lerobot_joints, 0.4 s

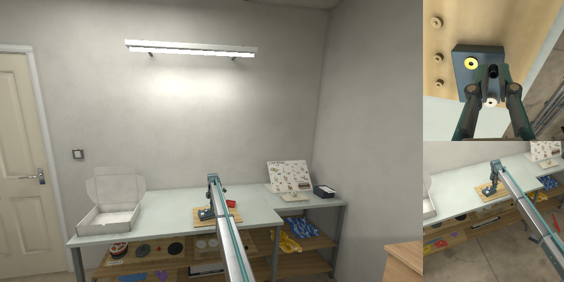R joints 10 96 275 275 0 -95 -108, 1041 -170 81, 0 0 -100, -99 -14 0, 13. Torso joints 519. Base. Camera 44 143 765, 94 -29 -18, -29 -96 0
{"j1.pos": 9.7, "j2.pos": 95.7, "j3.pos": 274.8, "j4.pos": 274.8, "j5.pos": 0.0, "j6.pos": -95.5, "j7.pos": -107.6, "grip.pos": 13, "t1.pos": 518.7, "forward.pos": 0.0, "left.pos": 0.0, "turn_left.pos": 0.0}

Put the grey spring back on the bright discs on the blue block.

{"j1.pos": 9.2, "j2.pos": 98.4, "j3.pos": 279.7, "j4.pos": 279.7, "j5.pos": 0.0, "j6.pos": -98.2, "j7.pos": -107.0, "grip.pos": 8, "t1.pos": 518.7, "forward.pos": 0.0, "left.pos": 0.3, "turn_left.pos": 0.0}
